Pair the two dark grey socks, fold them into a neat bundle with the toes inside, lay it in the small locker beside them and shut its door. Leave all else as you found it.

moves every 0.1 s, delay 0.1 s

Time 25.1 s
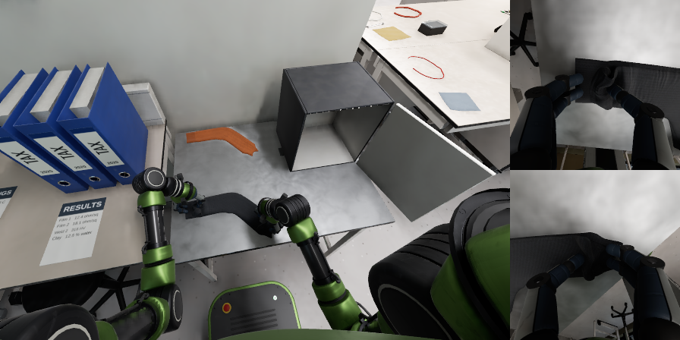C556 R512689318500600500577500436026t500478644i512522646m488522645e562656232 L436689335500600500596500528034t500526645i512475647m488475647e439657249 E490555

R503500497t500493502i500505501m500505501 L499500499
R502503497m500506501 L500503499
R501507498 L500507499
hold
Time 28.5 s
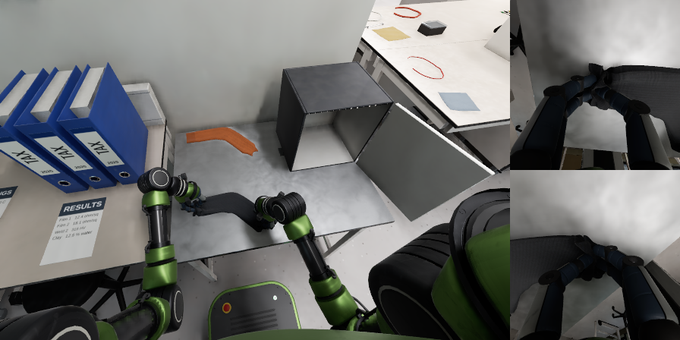C556 R509690321500600500577501436000t500490645i512505647m488506647e561656235 L439690336500600501596500528000t500508644i512494647m488493646e440657250 E490555

hold
Rm500473484
Rt500530481
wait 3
R495492504499498499500
R489481509499496499500
R483471515500494500500
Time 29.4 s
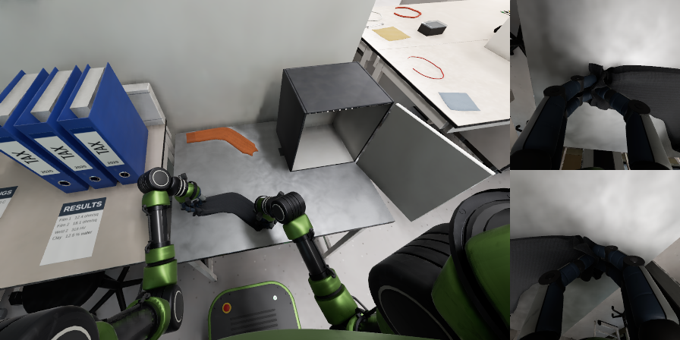C556 R508689322500600500578500438000t500491644i512505647m488504646e559657238 L439690336500600501596500528000t500508644i512494647m488493646e440657250 E490555

R479467518500493500500
R476470520500491500500 L500503499
R473474522500490500500
R470482523500489500500
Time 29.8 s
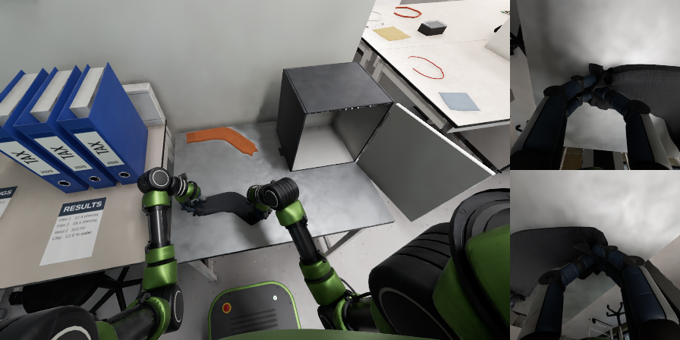C556 R501680328500600500583500445000t500491644i512504647m488504646e554658249 L439690336500600500596500528000t500508644i512494647m488493646e440657250 E490555

R467488523500488500500
R464497520500487501500
R462504518500486501500
R462512515500487501500
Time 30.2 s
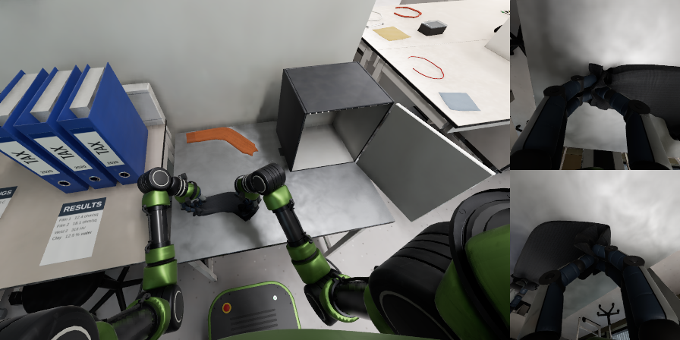C556 R490678334500600500590500456000t500491644i512504647m488504646e547658260 L439690336500600500596500528000t500508644i512494647m488493646e440657249 E490555

R463517513500487500500
R467523510500489500500
R472526508500491501500
R481522505
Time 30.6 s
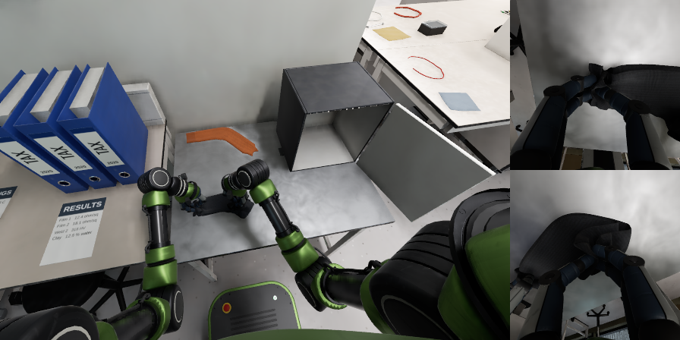C556 R480684338501600499595499468000t500491644i512504647m488504646e542657266 L440690336500600500596500528000t500508644i512494647m488493646e440657249 E490555

R490513503501497501500
hold
hold
hold
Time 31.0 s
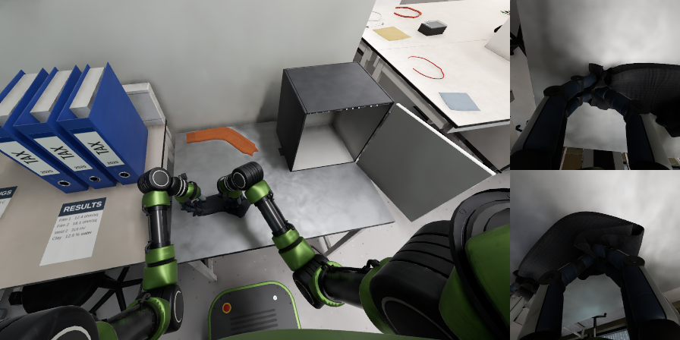C556 R477687339500600500596500470000t500491644i512504647m488504646e542657267 L439690336500600500596500528000t500508644i512494647m488493646e440657249 E490555

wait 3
R499500499t500526484i500478487m500478487
R498500500t500512493i500493494m500493494
R496500500t500494500i500510499m500511499
R495499501t500486502i500516500m500517500
R491499502t500484503i500517501m500517501
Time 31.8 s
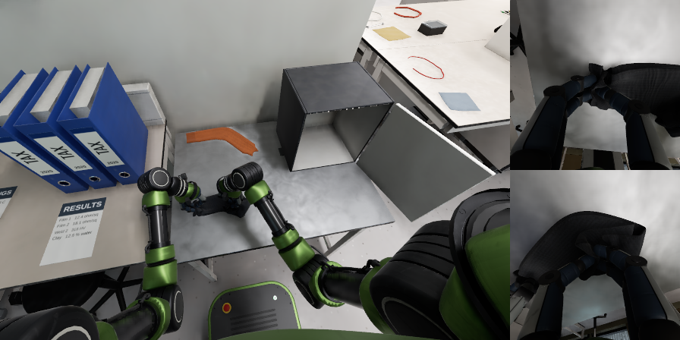C556 R476687339500600500596500470001t500490643i512509645m488509645e541657267 L439690336500600500596500528000t500508644i512494647m488493646e440657249 E490555

R487499504t500489502i500511501m500511501
R482499506t500497501i500504501m500504501
R479497507
R480492506t500501500i500499500
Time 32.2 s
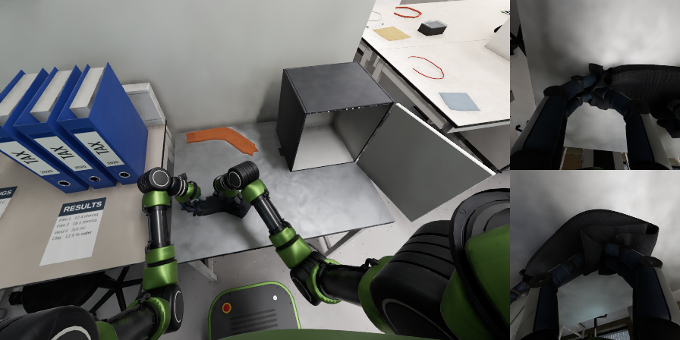C556 R472687341500600500596500471028t500477646i512522647m488522647e538656270 L439690336500600500596500528000t500508644i512494647m488493646e440657249 E490555

R483486505m500499500
R490475503
R497465501
R509460497
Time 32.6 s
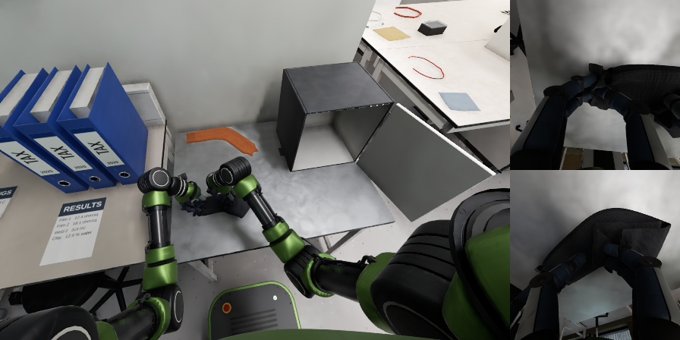C556 R467682342500600500596500470026t500478646i512521647m488521647e535654274 L440690336500600500596500528000t500508644i512494647m488493646e440657249 E490555

R522461493
R538471488500500501500
R552481483
R563491480500501502500
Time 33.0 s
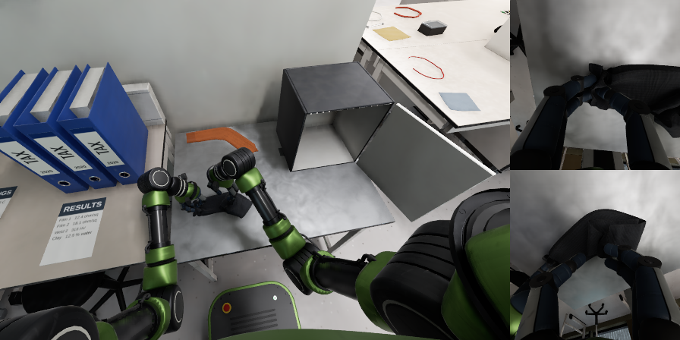C556 R474671340499600500596501470026t500478646i512521647m488521647e538655272 L440690336500600500596500528000t500508644i512494647m488493646e440657249 E490555

R568495479501501502500
R570498478501501502500
R570499478501500502500
R571500477
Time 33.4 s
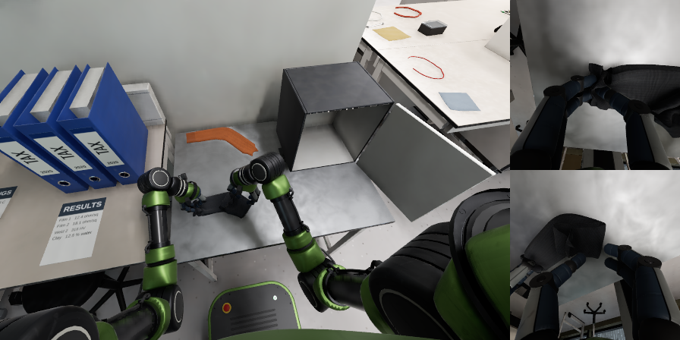C556 R495670334496600501595504470026t500478646i512521647m488521647e548658260 L439690336500600500596500528000t500508644i512494647m488493646e440657249 E490555

R571500478500500502500
R571500477
R571499478501501502500
R570499478
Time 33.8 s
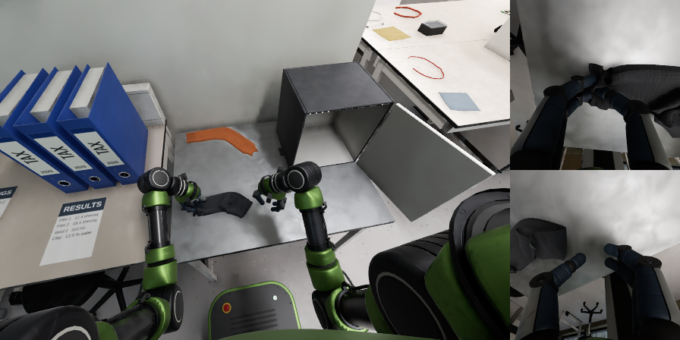C556 R517670327494600502595507470026t500478646i512521647m488521647e553658247 L439690336500600500596500528000t500508644i512494647m488493646e440657249 E490555

R567499479501500502500
R549500484
R528500490500500500500
hold
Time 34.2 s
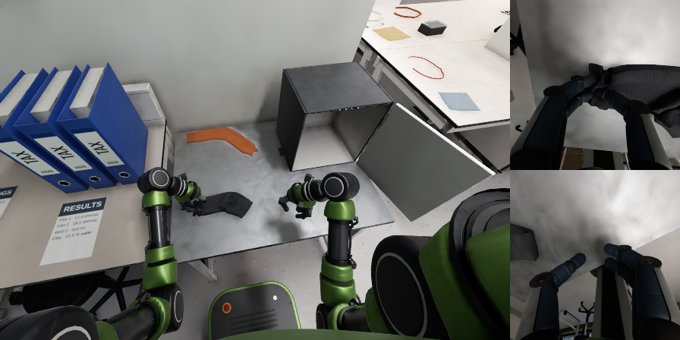C556 R536669322491600503595510469026t500478646i512521647m488521647e550658240 L439690336500600500596500528000t500508644i512494647m488493646e439657250 E490555

hold
hold
hold
L507491501500502500500
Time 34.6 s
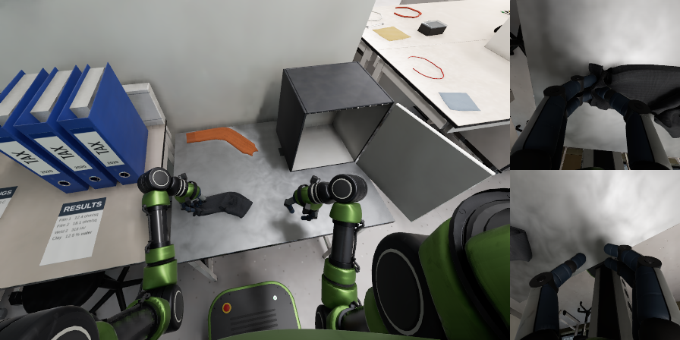C556 R537669321492600503595509469026t500478646i512521647m488521647e550658240 L439690336500600500596500528000t500508644i512494647m488493646e440657250 E490555

L514479503500503501500
L521469505500505502500
L525464506500505503500
L529465506500506503500
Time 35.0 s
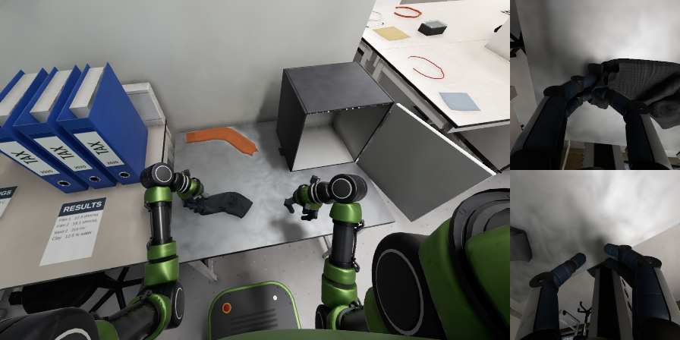C556 R538669321492600503595508469026t500478646i512521647m488521647e551658239 L445683337498600500597502524000t500507644i512494647m488493646e440656252 E490555

R501500499 L532468508500507503500
L535472509499508503500
L537476509499509504500
L539481509500510504500
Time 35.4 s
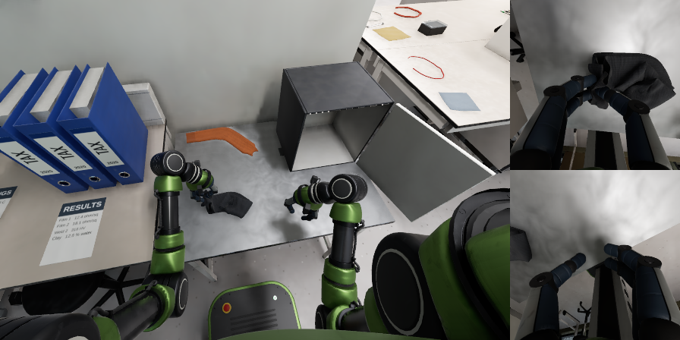C556 R538669321492600503595508469026t500478646i512521647m488521647e550658239 L455674340494600500599506516000t500507644i512494647m488493646e442654260 E490555

L541486507500511505500
L542492503500511505500
L543499498500512505500
L542505493500512505500
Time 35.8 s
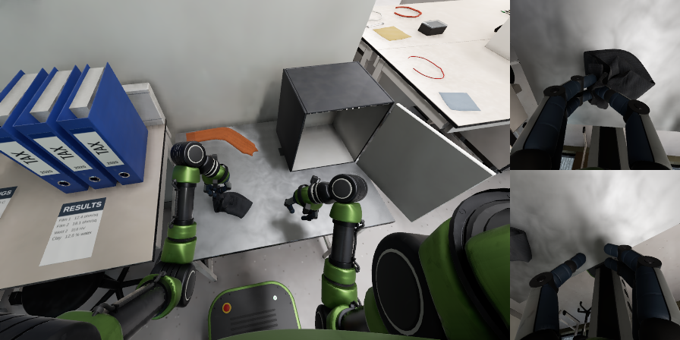C556 R538669321492600503595508469026t500478646i512521647m488521647e550658239 L467671342489599501599511504000t500507644i512494647m488493646e447653265 E490555

L541511489500513505500
L538517488500512506500
L536523488500512505500
L531529489500510504500
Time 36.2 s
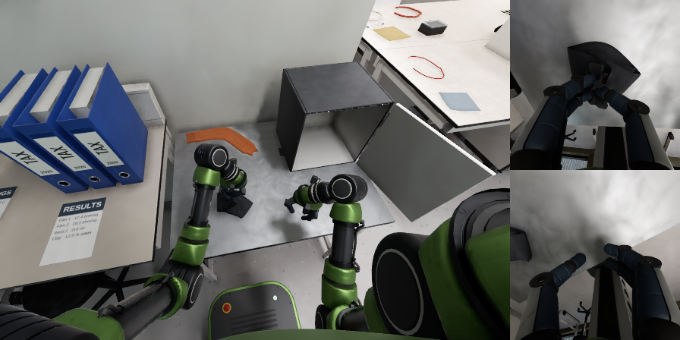C556 R538669321492600503595508469026t500478646i512521647m488521647e550658239 L480675339483598502598518491000t500507644i512494647m488493646e451653263 E490555

L526531491500508503500
L517524493500505502500
L509514496
hold
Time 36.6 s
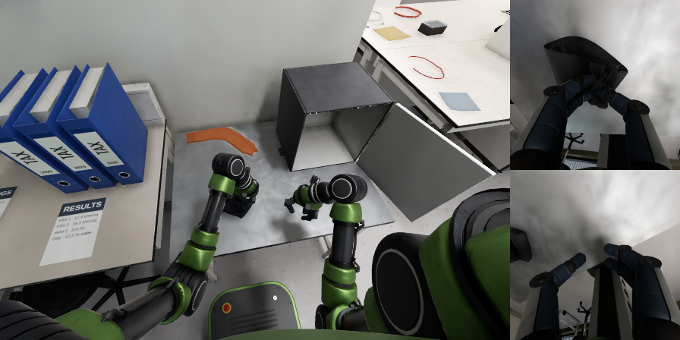C556 R538670321492600503595509469026t500478646i512521647m488521647e550658239 L486683337480598503597521484000t500507644i512494647m488493646e453653261 E490555

hold
hold
hold
Rt500496500i500504500m500504500 L501500498t500471481m500525486
Rt500488500i500512500m500512500 L502500498t500480488i500517490m500516491
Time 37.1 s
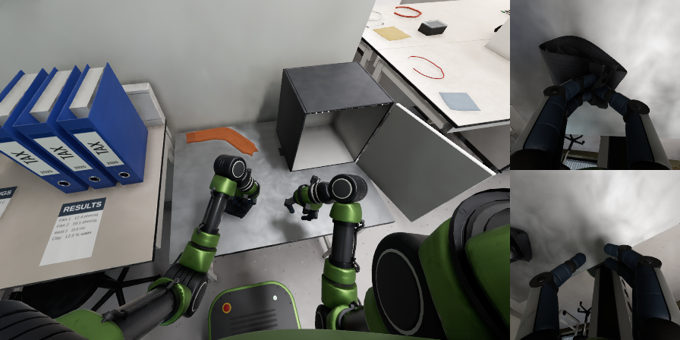C556 R538670321492600503595509469027t500477646i512522647m488522647e550658239 L486684337480598504597521484000t500507644i512494647m488493646e453654261 E490555

Rt500482500i500518500m500518500 L503500498t500499497i500500497m500499497
Rt500485500 L505499497t500513502i500487500m500487500
L508499496t500516502i500485500m500486500
L512499495t500517503i500485501m500486501
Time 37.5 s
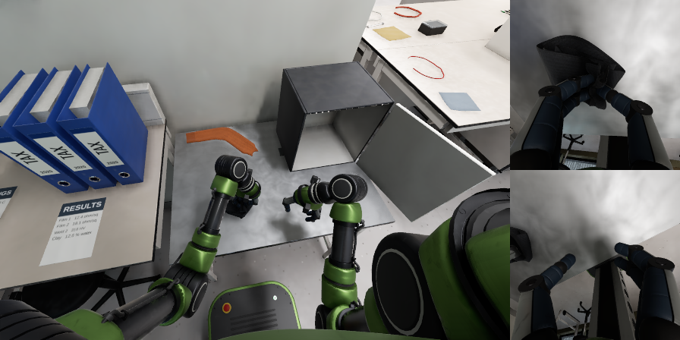C556 R538670321492600503595509469061t500460646i512538647m488538647e550658239 L488684336480598504597521484014t500516645i512485646m488484646e454654261 E490555

L516499493t500507501i500493501m500494501
L520499492t500501500i500498500
L520495492i500501500m500501500
L518490493
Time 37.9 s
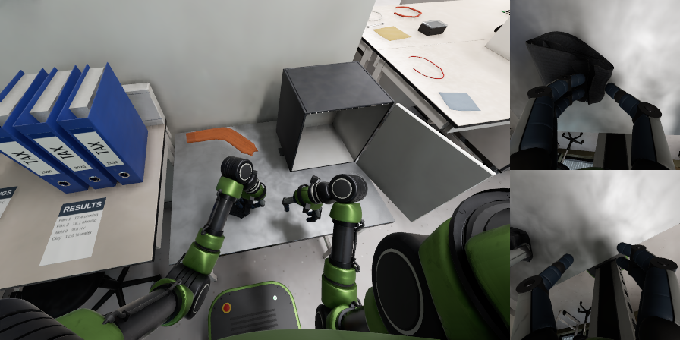C556 R538670321492600503595509469063t500459646i512539647m488539647e550658239 L493684334480598504597521484028t500523645i512478647m488478647e455653260 E490555

L510479495
R498499500 L502470498
R492500502 L489463502501497499500
R484500504 L476463504502494498500
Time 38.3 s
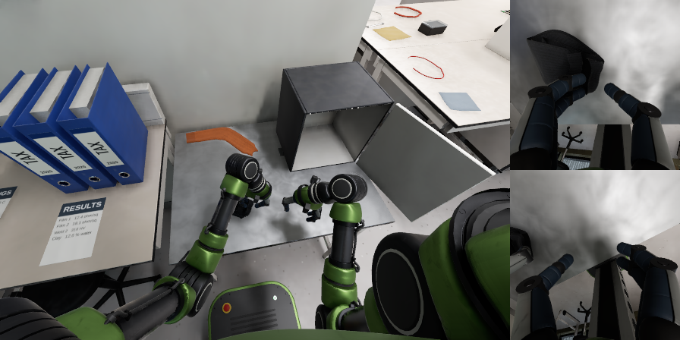C556 R537670321492600503595509469063t500459646i512539647m488539647e550658239 L495676334480598504597520484027t500522645i512479647m488479646e457653262 E490555

R471501508 L460470507503489496500
R459501512 L447479508505485494500
R449502515 L437486509506482493500
R444502517 L432491510507480493500
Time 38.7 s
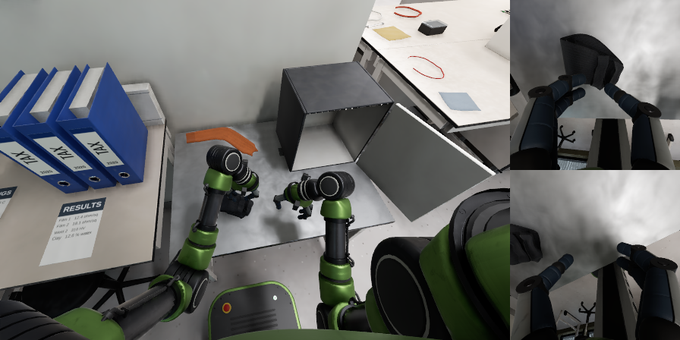C556 R526670325492600502595508469063t500459646i512539647m488539647e552658243 L481668336485599506599515499027t500522645i512479647m488479646e451653262 E490555

R442502518 L430492510507478493500
R441502518500501501500 L430494510507478493500
R440502518 L430494510507478492500
R440502518 L430494510507478492500
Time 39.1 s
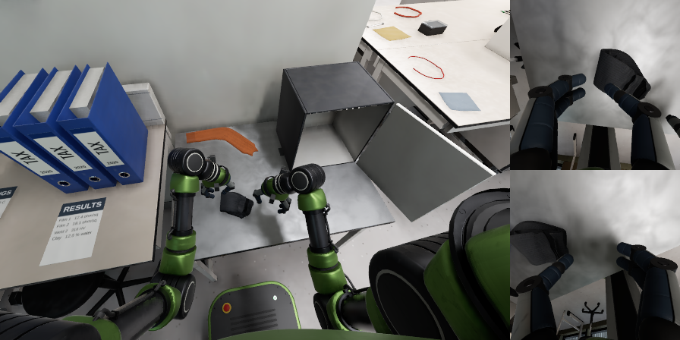C556 R509671331492600502595508468063t500459646i512539647m488539647e552658252 L460666340491599510597506523027t500522645i512479647m488479646e444655257 E490555

R440502518 L430494510507478492500
R443502517 L433494509507479493500
R458501512 L451495507505484495500
L472497503
